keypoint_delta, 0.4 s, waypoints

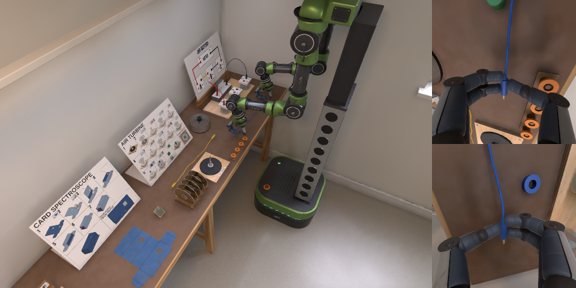R 290 1283 1618, -18 98 9, -89 -21 42, 4, tips 0 -12 127, 12 9 129, -12 10 130. L 90 1283 1279, -21 97 11, 84 23 -48, 4, tips 0 12 127, 12 -9 130, -12 -10 130. Base. Camera 2138, -2 73 68, 100 2 0

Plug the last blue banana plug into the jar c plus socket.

R498498500495499502503500498t500507496i500493496m500493496 L499498501494499503502501499t500493496i500507496m500507497 B500500500
